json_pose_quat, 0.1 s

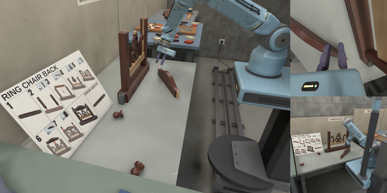R 600 -32 130, 24 39 -89, 97 -17 19, 20. Base. Camera 386 1045 573, 22 -82 -53, -96 -27 1
{"arm": {"position": [0.600, -0.032, 0.130], "rotation": [0.069, -0.731, -0.640, -0.228], "gripper": 0.020}, "base": [0.000, 0.000, 0.000]}

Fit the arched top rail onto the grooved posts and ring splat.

{"arm": {"position": [0.585, -0.029, 0.120], "rotation": [0.148, -0.639, -0.733, -0.182]}}
